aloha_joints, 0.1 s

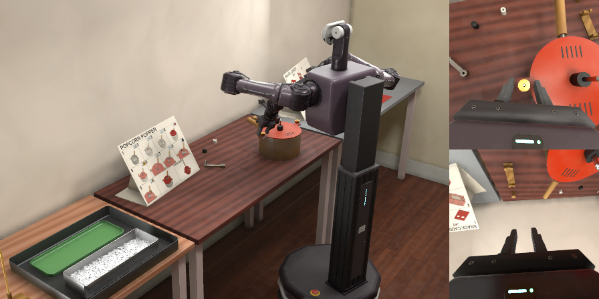R joints 29 69 -12 141 -69 -30 117, 488 -196 1117, 78 26 -57, -31 95 0, 30. L joints 101 39 -115 130 -66 -33 -9, 423 113 931, 47 -6 -88, -11 -99 0, 42. Torso joints 749. Base. Camera -1632 1949 2146, 71 -55 -43, -61 -79 0
[1.758, 0.681, -2.009, 2.276, -1.152, -0.579, -0.164, 0.38, 0.510, 1.199, -0.204, 2.457, -1.207, -0.524, 2.046, 0.27, 0.749, 0.000, 0.000, 0.000]

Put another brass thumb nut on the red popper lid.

[1.758, 0.680, -2.009, 2.276, -1.153, -0.579, -0.163, 0.42, 0.510, 1.200, -0.204, 2.458, -1.207, -0.524, 2.047, 0.27, 0.749, 0.000, 0.000, 0.000]
